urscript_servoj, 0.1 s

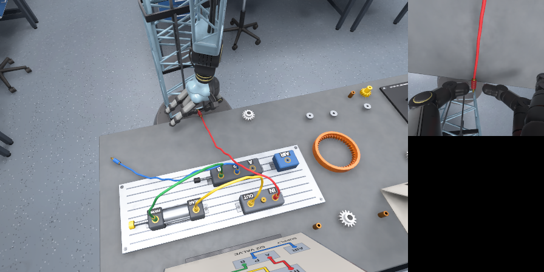R joints 14 62 3 140 21 -24 58, 388 -91 43, 0 -11 -99, 0 -99 11, 24, tips 0 -25 158, 30 124 157, 0 23 160, -30 125 157. Torso joints 776. Base. Camera 906 -273 781, -48 18 -86, 37 93 -2
servoj([0.2400, 1.0811, 0.0495, 2.4349, 0.3660, -0.4255, 1.0144])
rq_move(214)
set_thumb([0.000, -0.025, 0.158])
set_index([0.030, 0.124, 0.157])
set_middle([0.000, 0.023, 0.160])
set_ring([-0.030, 0.125, 0.157])
set_torso([0.776])
set_base([0.000, 0.000, 0.0000])

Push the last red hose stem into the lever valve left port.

servoj([0.2412, 1.0935, 0.0506, 2.4279, 0.3647, -0.4311, 1.0147])
rq_move(215)
